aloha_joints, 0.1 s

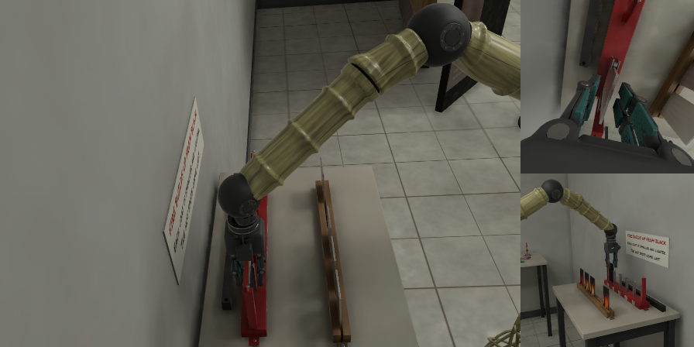R joints 124 -12 30 70 -21 -57 116, 840 162 146, 0 1 -100, -97 -23 0, 34. Torso joints 624. Base. Camera 578 829 1009, 24 -74 -63, -96 -25 -7
[2.168, -0.207, 0.526, 1.226, -0.373, -0.994, 2.017, 0.30, 0.624, 0.000, 0.000, 0.000]

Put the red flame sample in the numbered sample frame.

[2.174, -0.206, 0.528, 1.228, -0.371, -0.998, 2.016, 0.30, 0.624, 0.000, 0.000, 0.000]
